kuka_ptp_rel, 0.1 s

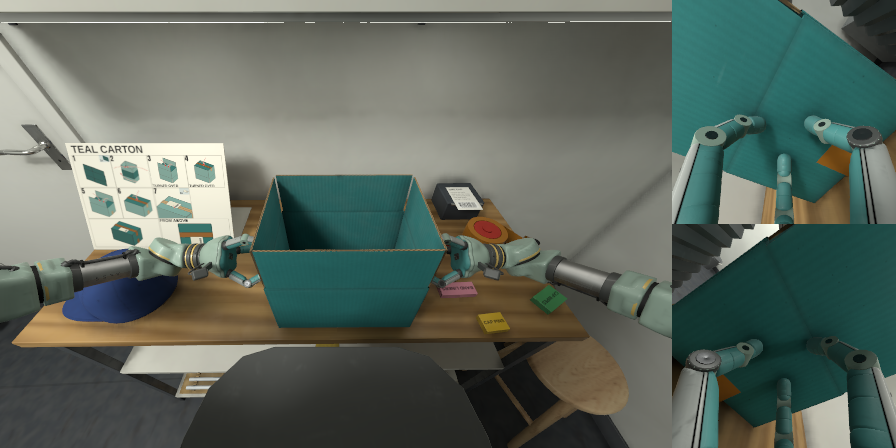R joints 58 61 -86 88 -22 74 101, 446 -187 924, 0 100 1, 87 -1 50, 57, tips 0 -36 147, 33 18 147, -31 18 147. L joints 69 59 -102 93 -10 65 96, 446 149 924, 1 -100 -1, -87 -1 -50, 51, tips 0 35 146, 28 -16 145, -30 -17 146. Torso joints 329. Base. Head 0 45. Camera 107 0 1366, 71 0 -71, 0 -100 0

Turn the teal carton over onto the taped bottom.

R: PTP_REL {A1 0.42, A2 0.69, A3 0.07, A4 -0.09, A5 -0.31, A6 0.96, A7 0.14}
R: GRIP(57.0)
R: SET_index({index_x -1.0, index_y -0.5, index_z -0.5})
L: PTP_REL {A1 0.51, A2 0.74, A3 -0.06, A4 -0.03, A5 -0.48, A6 0.91, A7 0.26}
L: GRIP(53.2)
